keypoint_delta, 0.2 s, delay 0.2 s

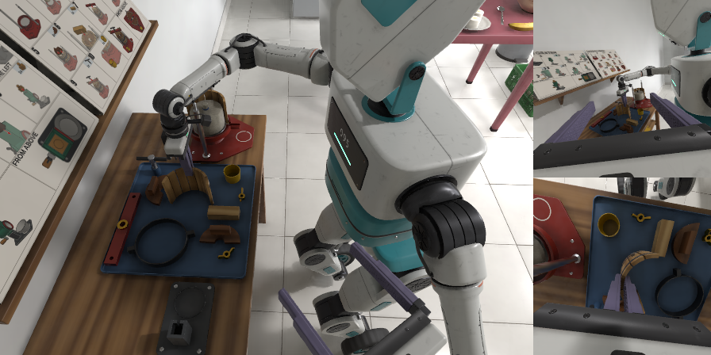R -259 813 694, 0 100 0, -5 0 -100, 8. L 73 502 217, -55 7 83, 84 3 55, 128. Base. Camera 918, -2 78 63, 100 2 0

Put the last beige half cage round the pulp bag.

R501424513505501492496501509 L501500500498500500499500500 B500500500
